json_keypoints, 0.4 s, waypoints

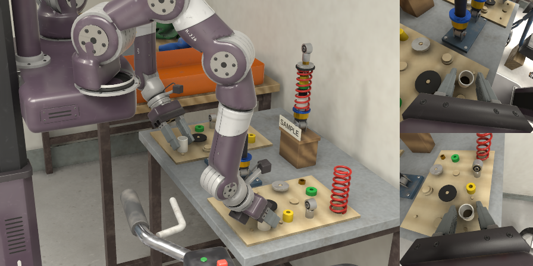R 400 -281 29, 67 25 -70, 35 -94 0, 46. L 374 163 28, 26 -67 -70, -94 -34 -2, 46. Base. Camera -260 -1369 840, 37 82 -43, 91 -40 1
{"right": {"points": [320.1, -311.0, 113.4, 388.9, -250.4, 29.4, 412.0, -311.9, 29.6]}, "left": {"points": [343.6, 243.5, 111.8, 343.5, 152.2, 27.3, 405.1, 174.7, 28.4]}, "base": [0.0, 0.0, 0.000]}

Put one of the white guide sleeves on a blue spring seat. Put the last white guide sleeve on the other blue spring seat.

{"right": {"points": [320.5, -311.1, 113.6, 397.3, -272.0, 29.5, 404.3, -290.7, 29.6]}, "left": {"points": [343.4, 243.1, 111.6, 364.7, 159.7, 27.4, 383.5, 166.6, 27.7]}, "base": [0.0, 0.1, 0.000]}
